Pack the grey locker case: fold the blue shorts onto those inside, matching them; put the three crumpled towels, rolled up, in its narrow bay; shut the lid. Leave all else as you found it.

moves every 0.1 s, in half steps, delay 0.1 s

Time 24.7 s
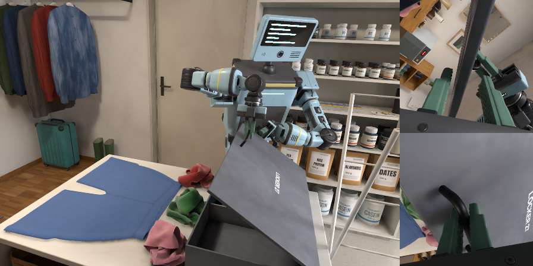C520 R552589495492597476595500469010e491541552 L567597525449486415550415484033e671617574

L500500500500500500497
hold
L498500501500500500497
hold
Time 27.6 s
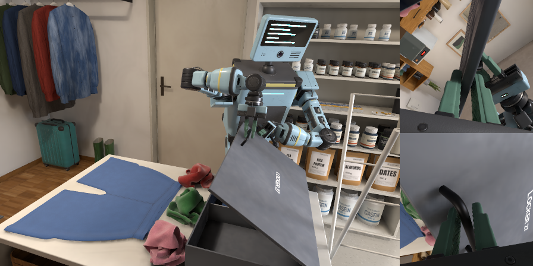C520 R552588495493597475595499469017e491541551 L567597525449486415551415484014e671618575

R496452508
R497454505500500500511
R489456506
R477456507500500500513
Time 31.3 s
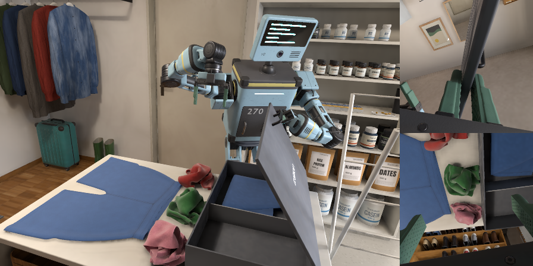C520 R512560511494597474598500480110e465540575 L587575519456478413580445474014e682616577

L548474484507500523500
L548474484507500521500e524498509
L548476484505498522500e524496509
L549480484505498522500
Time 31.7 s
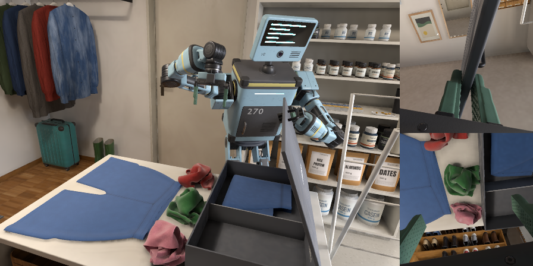C520 R512560511494597474598500480110e465541575 L597569515460477411587461471014e686616579

L549482484507500521500
L551484483507500521500
L548486484506500519500
L544490486506500519500
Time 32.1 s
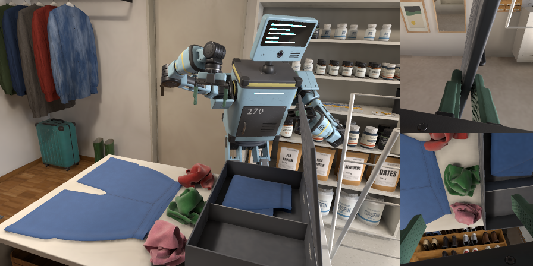C520 R512560511494597474598500480110e465540575 L608565512464475410593477470014e691616582

L542492486506500519500
L542494488506500517500
L538498488505498515500e517500513
L532498489504498513500e514500510
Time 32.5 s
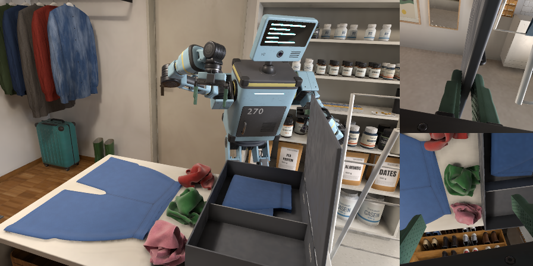C520 R512560511494597474598500480110e465540575 L617563509468475409595492469014e695617586

L529498491504500511500e511502509
L521500493501500510500e509504508
L513500496e504502505
Le501500502
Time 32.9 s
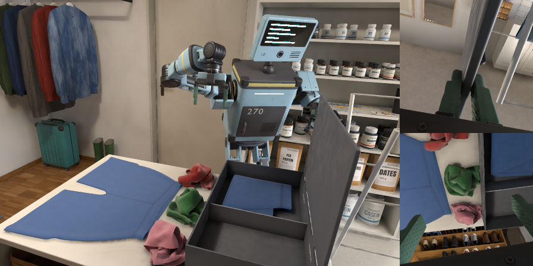C520 R512560511494597474598500480110e465541575 L623563507470474408595501469014e698617588

hold
hold
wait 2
L504502499503502501500
L508502498503502503500
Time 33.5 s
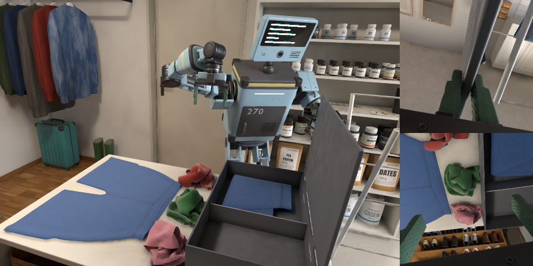C520 R512560511494597474598501480110e465541575 L624563506471474408595502469013e698617588

L510502499502500506500
L511502496
L511500496501500504500
L500500500500500500500
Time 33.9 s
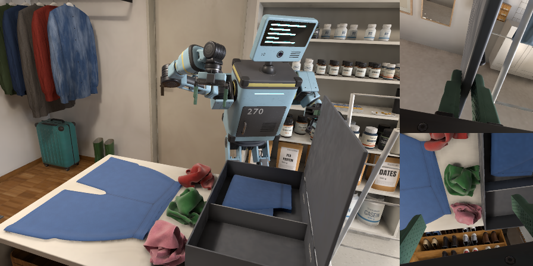C520 R512560511494597474598500480110e465541575 L626563506470475408595505468014e699617589

L500498500501498502500
L502498499501500502500
L500500500
hold
